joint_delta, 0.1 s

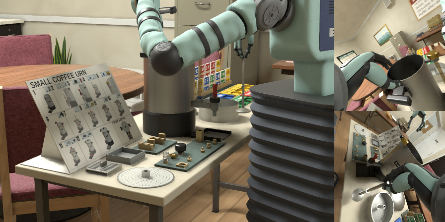R joints 74 69 -72 131 91 -55 31, 370 -97 282, 0 0 -100, 41 91 0, 3, tips 13 32 105, 20 48 105, 6 46 105. L joints 20 61 5 118 110 -65 17, 456 243 390, 21 -50 -84, -72 50 -48, 44, tips 13 -11 105, 20 -67 106, 5 -67 105. Torso joints 309. Base. Camera -904 1415 548, 73 -64 -24, -66 -75 0

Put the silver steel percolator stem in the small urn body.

R500500500500500500500497t500506499i499497499m500498499 L500500500500500500500501t500500500i500500500m500499500
